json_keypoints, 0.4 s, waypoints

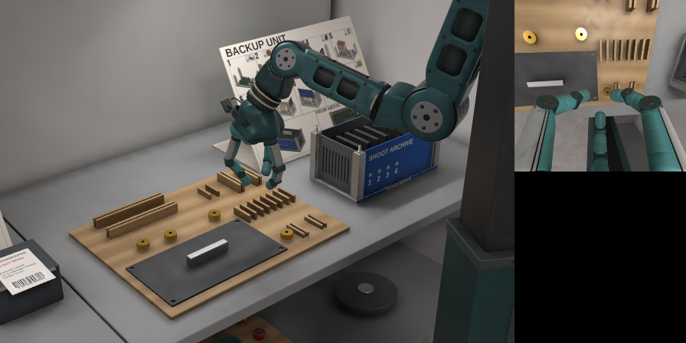R 322 311 143, 7 -7 -100, -3 -100 7, 37, tips 0 -27 152, 23 13 152, -23 13 152. Base. Camera -926 557 816, 87 -17 -46, -19 -98 -1
{"arm": {"points": [313.3, 319.5, 261.9, 322.7, 339.4, 140.6, 320.8, 282.6, 144.5], "thumb": [0.0, -27.3, 152.3], "index": [23.1, 13.3, 152.5], "middle": [-22.9, 13.2, 152.5]}, "base": [0.0, 0.0, 0.000]}

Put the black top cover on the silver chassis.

{"arm": {"points": [265.0, 425.3, 195.5, 265.7, 454.0, 75.6, 265.5, 397.1, 75.4], "thumb": [0.0, -26.6, 152.4], "index": [23.6, 13.2, 152.6], "middle": [-23.5, 12.9, 152.6]}}
